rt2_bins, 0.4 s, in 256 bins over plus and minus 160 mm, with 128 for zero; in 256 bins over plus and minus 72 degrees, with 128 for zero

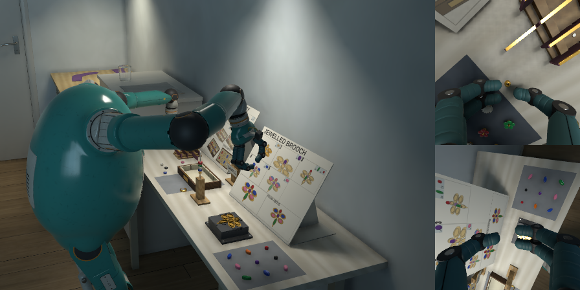R 420 -337 269, 33 -7 -94, -90 -32 -29, 22, tips 0 -20 130, 12 19 131, -12 19 130. L 458 603 27, 0 0 -100, -64 -77 0, 17, tips 0 17 130, 12 -17 131, -12 -17 131. Base. Camera -249 -1582 846, 38 86 -34, 92 -39 2

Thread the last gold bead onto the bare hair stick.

0 128 128 128 128 128 128 211 128 128 128 128 128 128 128 128 128 128 128 107 128 128 128 221 128 128 128 128 128 128 128 128 128 128 128 128
